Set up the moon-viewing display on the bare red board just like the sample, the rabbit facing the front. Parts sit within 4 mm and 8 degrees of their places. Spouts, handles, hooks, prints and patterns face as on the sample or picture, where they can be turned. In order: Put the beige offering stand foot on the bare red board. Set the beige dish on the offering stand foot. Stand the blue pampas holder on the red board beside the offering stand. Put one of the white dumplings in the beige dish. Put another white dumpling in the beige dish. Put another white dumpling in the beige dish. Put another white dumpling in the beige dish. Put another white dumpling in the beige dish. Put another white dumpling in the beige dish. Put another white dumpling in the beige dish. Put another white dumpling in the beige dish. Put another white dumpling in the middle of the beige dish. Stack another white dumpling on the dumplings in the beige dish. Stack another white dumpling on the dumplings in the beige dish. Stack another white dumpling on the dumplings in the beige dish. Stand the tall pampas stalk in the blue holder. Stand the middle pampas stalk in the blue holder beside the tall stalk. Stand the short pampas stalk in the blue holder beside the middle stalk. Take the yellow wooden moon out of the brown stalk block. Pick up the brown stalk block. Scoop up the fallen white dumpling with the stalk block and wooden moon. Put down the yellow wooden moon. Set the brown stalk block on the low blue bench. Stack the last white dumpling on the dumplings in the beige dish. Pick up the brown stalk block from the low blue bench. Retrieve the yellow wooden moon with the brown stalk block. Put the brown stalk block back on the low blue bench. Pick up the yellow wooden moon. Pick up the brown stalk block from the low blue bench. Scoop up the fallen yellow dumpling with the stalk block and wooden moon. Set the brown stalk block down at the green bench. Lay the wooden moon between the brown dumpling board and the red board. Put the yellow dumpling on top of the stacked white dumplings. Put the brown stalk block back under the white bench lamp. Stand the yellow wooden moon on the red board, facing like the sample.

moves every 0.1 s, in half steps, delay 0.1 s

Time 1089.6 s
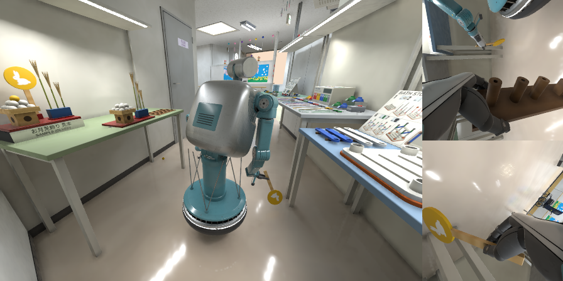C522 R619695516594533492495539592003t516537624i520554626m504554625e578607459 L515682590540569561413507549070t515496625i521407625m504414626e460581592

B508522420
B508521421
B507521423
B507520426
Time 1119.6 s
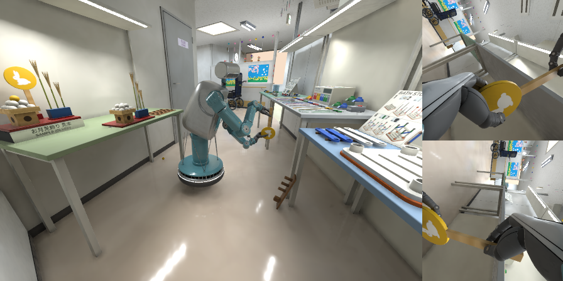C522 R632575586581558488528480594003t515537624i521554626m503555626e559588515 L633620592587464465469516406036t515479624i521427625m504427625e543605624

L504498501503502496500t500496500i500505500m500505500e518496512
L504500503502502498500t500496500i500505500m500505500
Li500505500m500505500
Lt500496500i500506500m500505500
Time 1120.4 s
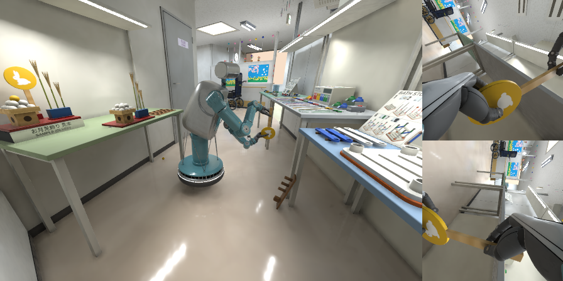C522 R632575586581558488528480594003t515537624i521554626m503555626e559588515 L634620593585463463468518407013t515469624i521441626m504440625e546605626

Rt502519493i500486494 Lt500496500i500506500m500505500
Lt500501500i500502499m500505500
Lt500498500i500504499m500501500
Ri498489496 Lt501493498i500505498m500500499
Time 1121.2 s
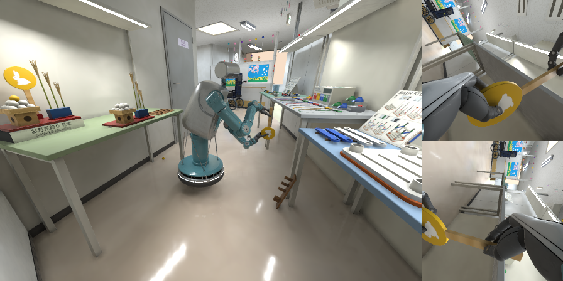C522 R632575586581558488528480594003t515537624i523554626m503555626e559588515 L634620593586463463468518407005t515466624i522446626m504445625e546605626

R500498498502500502500 L500498500
R503496496 L498496500500502498500
R505494495503500505500t502519493i497488495 L498496500499502494500
R507492493505502507500 L496494501498504491500
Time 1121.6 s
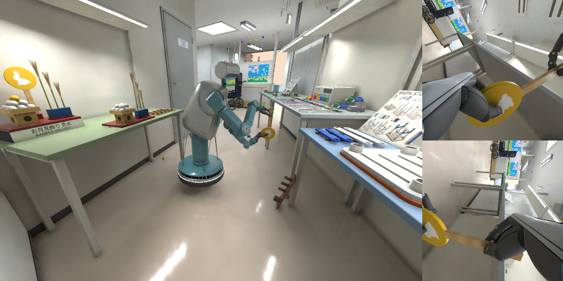C522 R632574586580558489528480594003t515537624i523554626m503555626e559587515 L634620593585463463468518407005t515466624i521446626m504446625e546605626

R510490490506502509500e513486495 L496492499498506489500
R512490490506500511500t503519493i499486494e519480487 L494490501498506489500
R513488488506500511500e522478484 L494490501498506489500
R513488488506502511500e519478486 L494490501496506487500
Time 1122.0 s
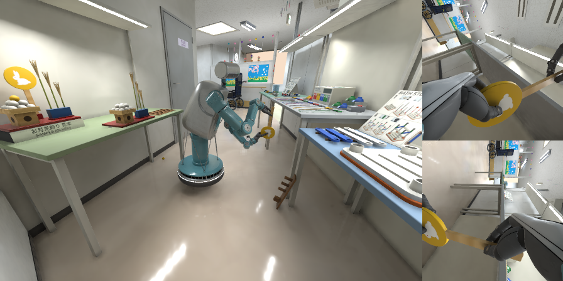C522 R634573584576564491530478593003t515537624i521554626m503555626e562585514 L633618592581457461466519408005t515466624i521446626m504446625e547604626

R513490488508502512500e517478485 L496490501496506487500
R511490488508500512500e516478483 L496490501496506489500
R510492490506500511500e516480483 L494490501498506489500
R510490490506500509500e515478485 L494488499498506489500
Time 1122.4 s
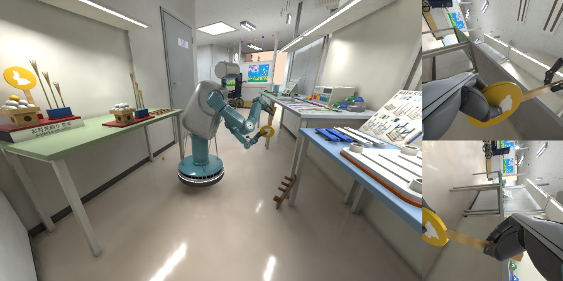C522 R636571582570571493532476592003t515537624i521554626m503555626e566580511 L631616593575449459463520409005t515466624i521446626m504446625e549604626

R512492490508502512500e513480484 L496490501496506489500
R511492488508502512500e513480484 L496490501496508489500
R510494490506500509500e511480484 L496490499496506489500
R508494491505500507500e509482485 L496492499496504491500
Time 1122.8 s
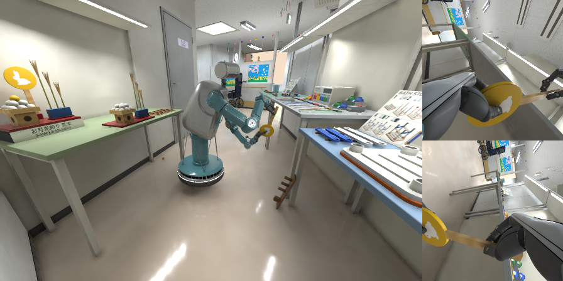C522 R638569580564577497535475590003t515537624i521554626m503555626e569575507 L630613593569442456460521411005t515466624i521446626m504446625e551603626

R505496493503500507500 L496494499497504493500
R505498497503500505500 L498496502
hold
R500500500
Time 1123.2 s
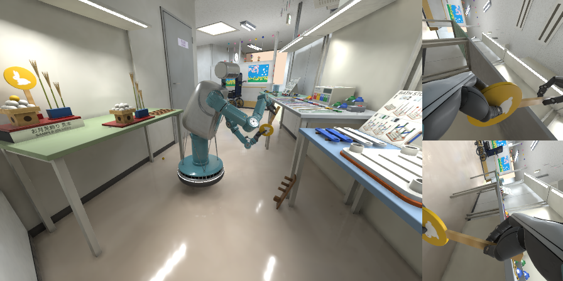C522 R639568578560580499537474589003t515537624i521554626m503555626e570573506 L629612593565438455459521411005t515466624i521446626m504446625e552603626

hold
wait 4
R502500498
Ri499487494m502492495
R500500500
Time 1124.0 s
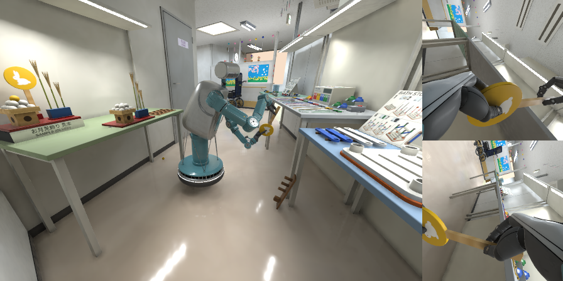C522 R640569578560580499537474589003t515537624i521554626m503555626e570573506 L629612593565438455459521411005t515466624i521446626m504446625e552603626

hold
Lt500490497i499509497
Lt501483495i499513495m500505498
Rm500491496 Lt502477492i499517493m500507497
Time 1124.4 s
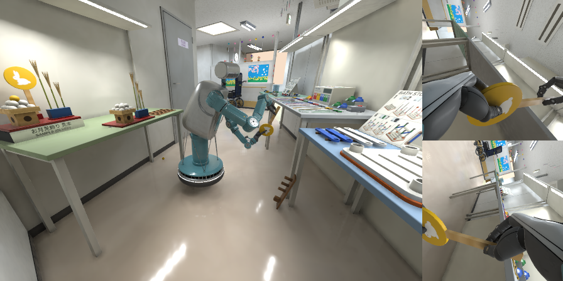C522 R640568578560580499537474589003t515537624i521554625m505555625e570573506 L629612593565438455459521411004t515466624i521447626m504446625e552603626

Lt502477491
Lt502476491
hold
Lt503475490
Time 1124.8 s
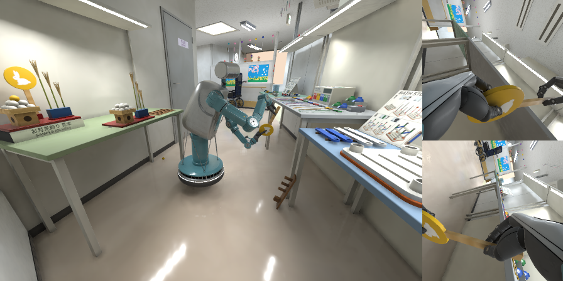C522 R640568578560580499536474589003t514536625i521553625m504555625e570573506 L629612593565438455459521411003t515466625i528450625m504446625e552603626

L500500500500500498500
Lt504475491i492515493
Rt505520492i499489495
Rt503516495i499491497m500493497
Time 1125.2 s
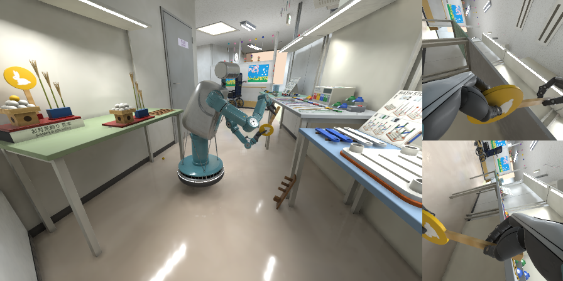C522 R640569578560580499536474589003t515536625i521553625m504554625e570573505 L629612593564438455459521411003t514466625i520448626m504446625e552603625

R500500500t500505499i500497499m500498499 Lt506476491i503515494
Rt499499500i500499500m500501500
Rt499498500i500500499m500502500
Rt500498500i500501500m500502500 Lt503476490i496517492
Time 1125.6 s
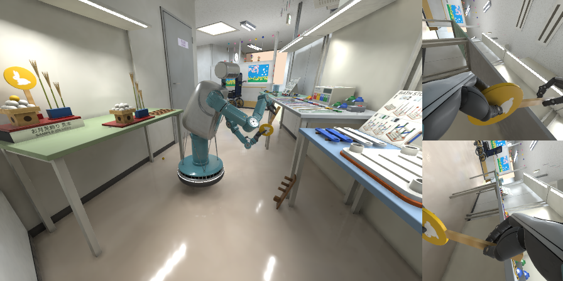C522 R640568578560580499537473589006t514535625i521554626m504556626e570573506 L629612593564438455459521411003t517466625i524448626m504447625e552603625

Rt500498500i500502500m500503500
Rt500495500i500507500m500506500
Rt501491500i500512500m500511500
Ri500511500
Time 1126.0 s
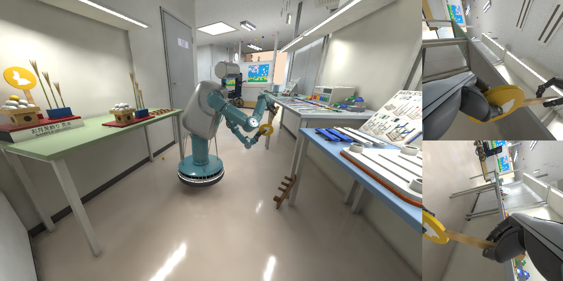C522 R640569578560580499537473589015t514530625i521559625m503561626e570573506 L629612593564438455459521411003t516467625i526450625m504447625e552603625

Rt501495499
Ri500503500m501502500 Lm501507496
hold
hold
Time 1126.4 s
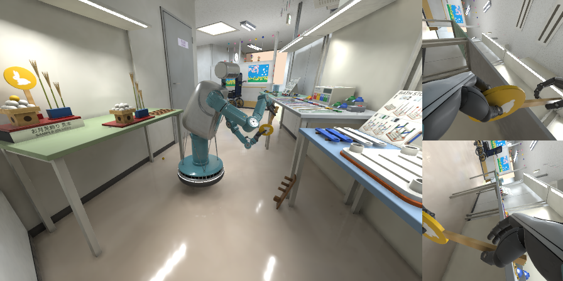C522 R640569578560580499537473589029t515524624i521568625m504568626e570573506 L629612593564438455459521411003t516467625i526450625m504446625e552603625

hold
Li493516492
Rt500501500
hold
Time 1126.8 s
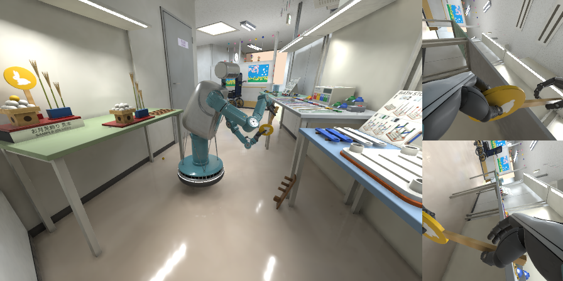C522 R640569578560580499537473589030t515524624i521568625m504568626e570573505 L629612593564438455459521411003t516467625i524450625m505446625e552603625

Lt505475490i496516492
hold
Li498515493
Li500515494
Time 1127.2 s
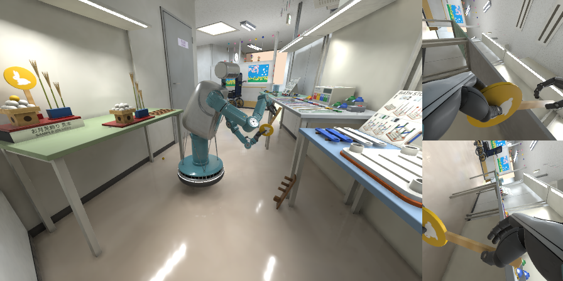C522 R640569578560580499537473589029t515525624i521568625m504568626e570573506 L629612593564438455459522411003t515466624i519447626m505447624e552603625

R498498500
R489490502e506488491 Li498517492m500506497
R478482506e511478484
R467474510e512478490
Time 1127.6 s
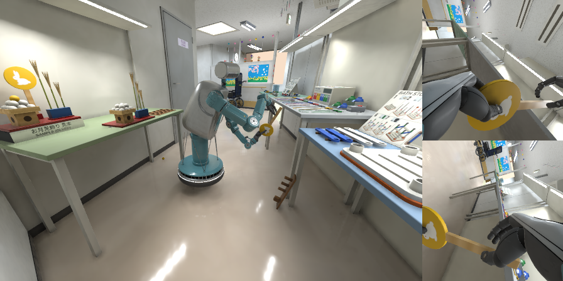C522 R638567579560580499537473589029t515525624i521568625m504568626e571572505 L629612593564438455459522411003t517465624i521446626m504447625e552603625

R463470511 Lt502477491i497519491
R460472504
R464478497
R479488494 Li500517493e491502494
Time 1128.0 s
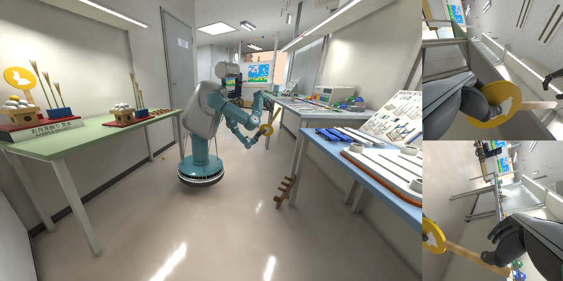C522 R630562580560580499536473589029t515525624i521568625m504568626e572569504 L629612593564438455459522411003t516465624i519447626m504447625e552603626

R493496496 Le484504489
Le481502484
Le481502482
Le484500480
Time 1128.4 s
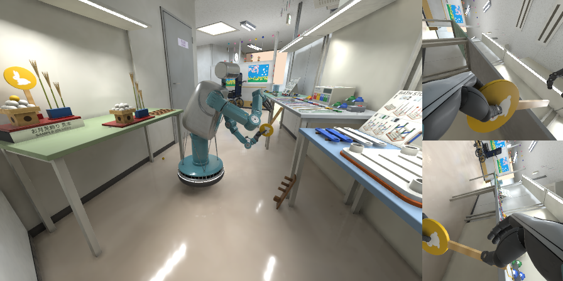C522 R628561579560580499537473589029t515525624i521568625m504568626e572569503 L629612593564438455459522411002t516465624i516446626m504448624e550603623

Le486500481
R499502496 Le487500483
R492514468e481524482 L500502500500502502500t502477491m500505498
R484530436 L500504498503504505500
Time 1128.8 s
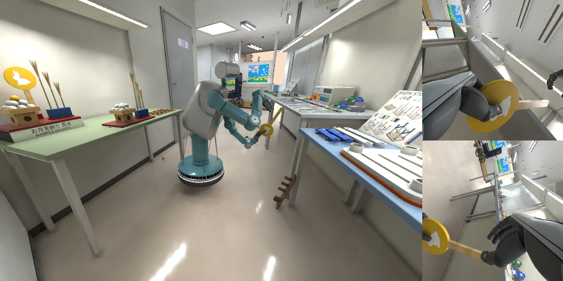C522 R628561578560580499536473589029t515525624i521568625m504568626e572569502 L629612593564438455459521411002t516465624i516446626m504448624e547604620

R479542412 L501510496507508507500
R477550403500504502500 L501514496508512510500e491508533
R469562412501512506500 L499518494512516513500e491508545
R459574429504518511500 L497520493516518513500e486508550
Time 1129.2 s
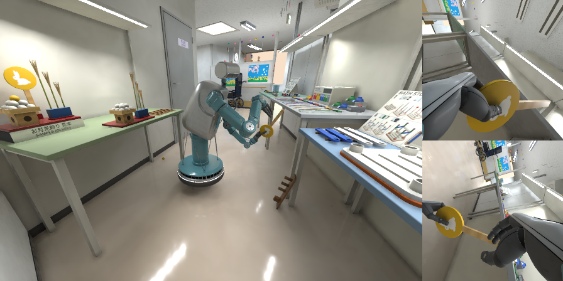C522 R624570560560580498539474588029t515525624i521568625m504568626e562577489 L629615591565444448452523416002t515465624i516446626m504448625e544605623

R455580450507526514500 L496520489518518514500t501477491e482510547
R454582466509532516500 L494520489518518514500
R454580474509534518500 L492520488520516512500
R454580476509534518500 L488520487522516513500
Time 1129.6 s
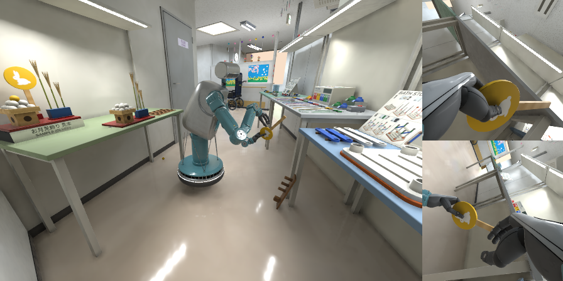C522 R614587550550586492558474577029t515525624i521568625m504568626e546587481 L628620589562458433439527426003t515465624i516446626m504447625e541607633

R454582476509534518500 L488520487522516511500
R454582476511534518500 L486522487524518511500
R454582474511534518500 L486522489524516511500
R454582474509534518500 L484524489526516511500t500477491i503519492
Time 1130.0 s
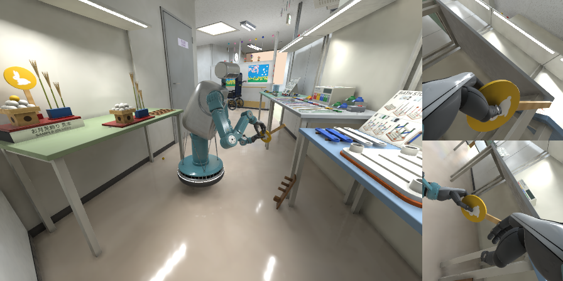C522 R603605544535593488578478558029t515525624i521568625m504568626e531595483 L625625585556476420428533439003t515465624i516446626m504447625e537607641

R454582474509534518500 L482526488526514511500
R454582474509534516500 L480528490528514512500
R453582472509534516500 L479528492528514512500i499516493m501508496
R455582473509534518500 L479530494528512512500
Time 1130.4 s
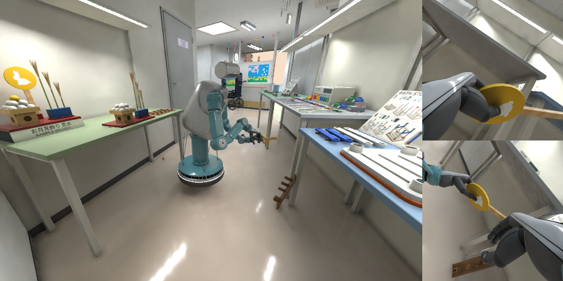C522 R593623539520597488592485536029t515525624i521568625m504568626e515600485 L621631583548498412419537455003t512465624i522448626m504445626e533606649

R454582474509532518500 L479532494531512510500t505477492i498514494m501510495
R454582474509532518500 L478534498531512510500
R454582474509534518500 L478534500531510510500
R455582473509534516500e453498513 L477536502533510511500t507476491
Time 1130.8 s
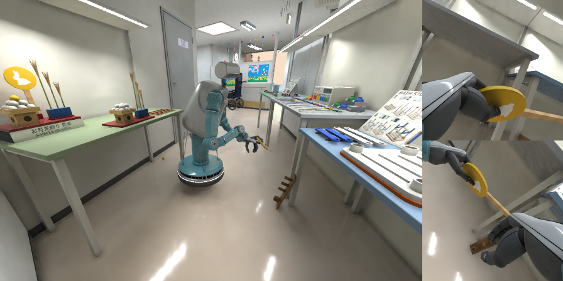C522 R582640533504600492599497511029t515525624i521568625m504568626e501601487 L616639582540521411413539470003t511465624i525450625m505444626e530605656

R453582472509534516500e457496510 L478536506533510511500
R453582472509534518500 L478538510533508511500
R456580475509532518500 L477538512533506511500
R460572476509530514500 L477538514533506511500t508476491i495513494
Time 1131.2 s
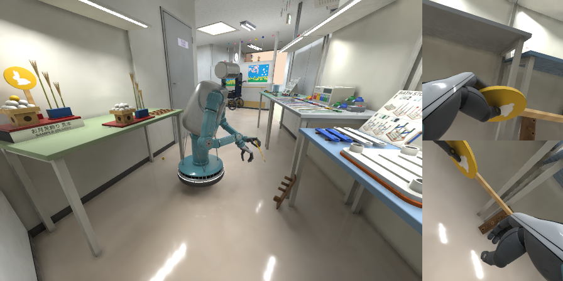C522 R572658528490600499599510486029t515525624i521568625m504568626e492601491 L611648583532545416408537485003t512465624i525450625m505444626e526604660

R469554482506522511500 L478538516533506509500
R480536488505514507500 L478538520535504509500
R491516494 L479536524535504509500t509476491
R496504499 L480534527535502509500
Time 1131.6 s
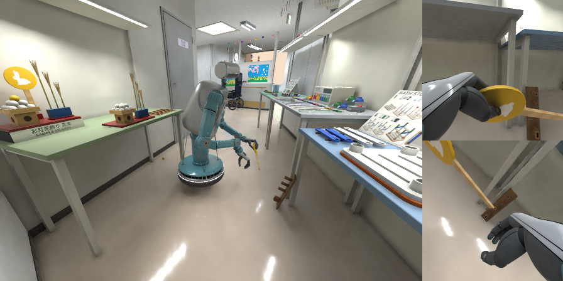C522 R566668524483598506595517473029t515525624i521568625m504568626e488601493 L606657588525566429405532497003t512465624i523449626m505445626e520603660

L482532531535500509500
L479532533535500509500
L480530537535500509500t509475490i496515493
L482528539535498509500e471500480
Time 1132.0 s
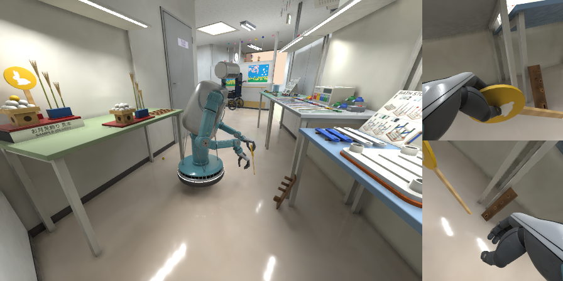C522 R566668524484598506595517473029t515525624i521568625m504568626e487601493 L602665595519584449403526506003t513465624i523449626m505445626e513603656

L484524540533498509500e474500476
L483522542533496507500e473498472
L483520544535496507500e474498468
L483518545535496507500e477498473
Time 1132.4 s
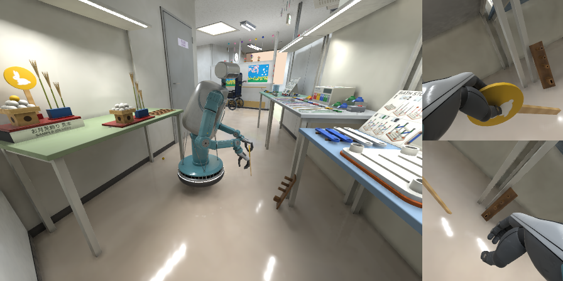C522 R566668524484598506595517473029t515525624i521568625m504568626e487601493 L598671605515595471402518509003t514465624i522448626m505446625e507603651

L484514548533494509500t509476490e479498473
L482510547533492507500e479498471
L482506547533492507500e482496476
L482504547533492507500e487496485
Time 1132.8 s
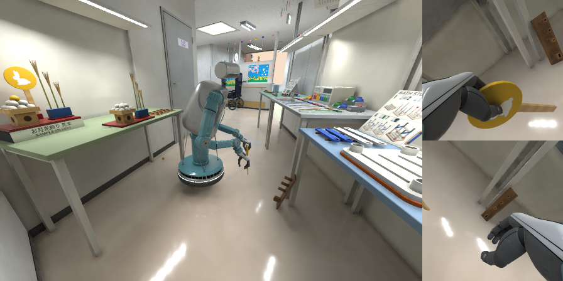C522 R566668524484598506595517473029t515525624i521568625m504568626e487601493 L594674616510599496401510508003t517465624i522447626m505447625e502603645

L482500547533490507500e491498492
L483498545533488507500t505476491i498518492m500506497e493498496
L483494545532488504500e496498499
L481490545532488504500e497498504
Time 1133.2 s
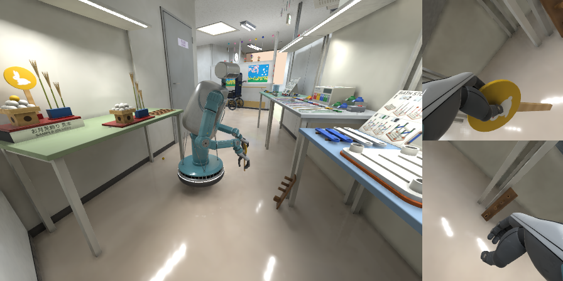C522 R566668524484598506595517473029t515525624i521568625m504568626e487601493 L590673627504598521400504502002t518465624i520446626m505448625e500602643

L479488543531488506500e498500508
L480484541529488506500t502477491i501518493m500504498e502500509
L481484533528488504500e504500511
L484486527524488503500t500477490e507500514
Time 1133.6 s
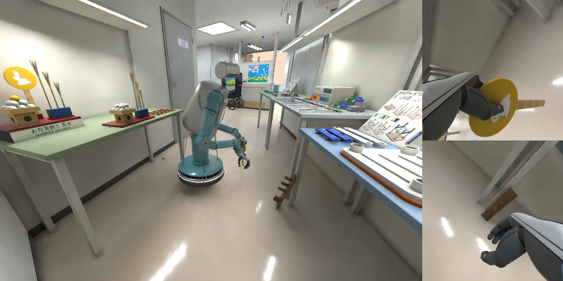C522 R566668524484598506595517473029t515525624i521568625m504568626e487601493 L585670637498591542400501494001t520464624i516445626m505449624e499602644

L488490520516492501500e509502514
L492492511510494502500t498478491i503519492m500503498e506500511
L497496505
hold
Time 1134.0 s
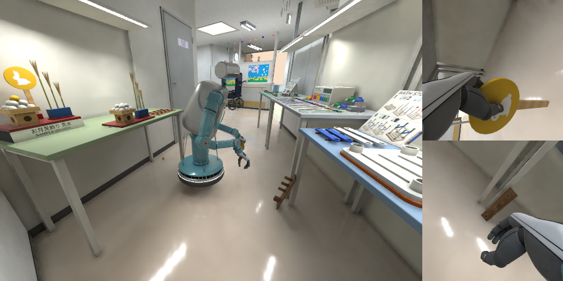C522 R566668524484598506595517473029t515525624i521568625m504568626e487601493 L583668641494586551401500488002t520464624i524446627m505447625e501602647

L500500500t498476491i493516493m500508496
hold
B501500500
B506501499
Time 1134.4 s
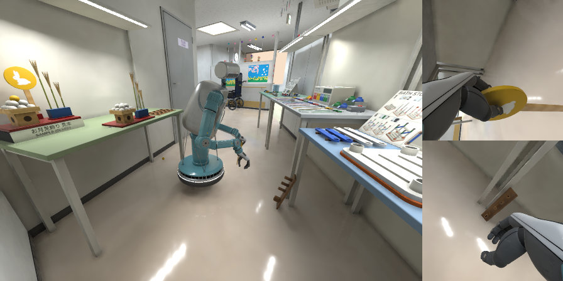C522 R566668524484598506595517473029t515525624i521568625m504568626e487601493 L583668641494586551401500488004t517467625i527451625m504445626e501602647

B516502496
B527504493
B537505491
Lt502474490m500510495 B546506490
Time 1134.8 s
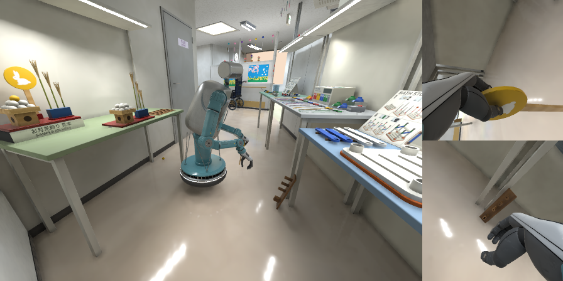C522 R573668523484599506594517472029t515525624i521568625m504568626e493601493 L592668639495586551401500489004t516467625i527451625m504445626e508602647

B553507488
B559508486
Lt503474490i492515493 B563508485
B565508485
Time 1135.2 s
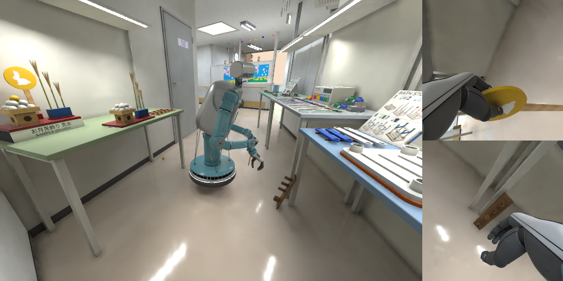C522 R595668518484598507593517468029t515525624i521568625m504568626e512601491 L618668633497586551400500493004t516467625i527451625m503445625e533602645

B564509485
Li496515493m501508496 B562509485
B559508486
B554507488
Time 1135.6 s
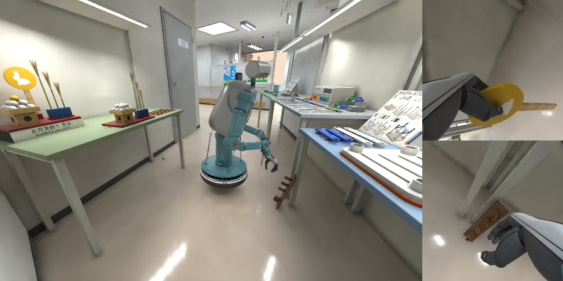C522 R621668511484598507592517464029t515525624i521568625m504568626e537601489 L649668625499586551400500498003t517466625i523449626m504447625e565602640

B546506489
B538505491
B528504493
B517502496
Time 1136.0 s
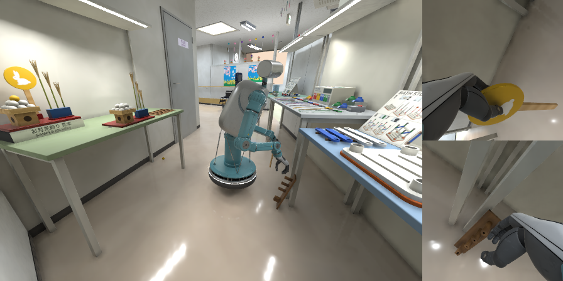C522 R638668505484598508590517461029t515525624i521568625m504568626e555601485 L670668619501586551400500501003t517466625i523449626m504447625e588602636

hold
hold
hold
hold
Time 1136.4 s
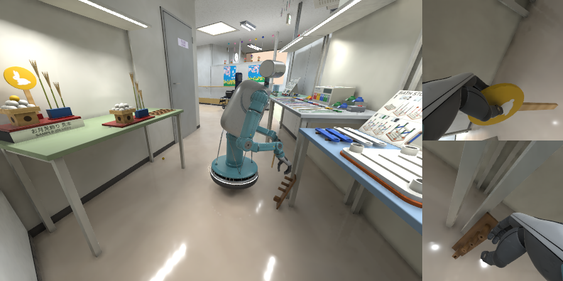C522 R640668505485598508590517461029t515525624i521568625m504568626e558601485 L672668618501586551400500501003t517466625i523449626m504447625e593602635

hold
hold
R513498495
R529498489
R546496485500502500500
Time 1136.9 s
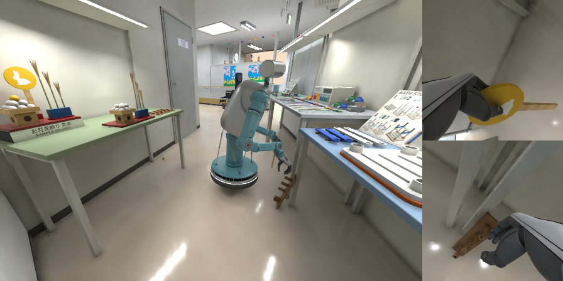C522 R641668504485598508590517461029t515525624i521568625m504568626e559601485 L672668618501586551400500501003t517466625i523449626m504447625e592602635

R559496479 Lt502474490m501507497
R568494477498502502500
R568494477
R566498478
